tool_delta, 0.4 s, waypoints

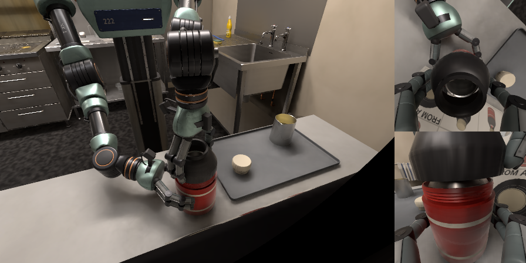R -16 402 335, 97 13 -21, -21 0 -98, 96, tips 0 -57 146, 12 56 147, -12 56 147. L -11 314 332, 1 100 0, 61 0 79, 98, tips 0 58 146, 12 -56 147, -12 -56 147. Base. Camera 462, -1 58 82, 100 1 0

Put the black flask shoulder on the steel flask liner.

R499500500500500500485t500535497i500471499m500471499 L500502502500500500485t500464497i500529499m500528499 B500500500
